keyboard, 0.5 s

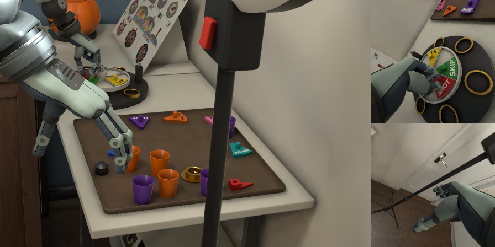R -99 351 620, 0 100 0, 100 0 -9, 81, tips 13 -10 103, 18 89 104, 3 90 105, -11 90 102. L -240 647 1610, -8 100 -3, -98 -8 -16, 3, tips 13 -31 104, 20 -47 105, 5 -48 105, -8 -36 47. Base. Camera 707, 3 44 90, 100 -6 0

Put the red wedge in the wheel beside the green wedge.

L> a2 f4 s2 i2 q2 l6 x3
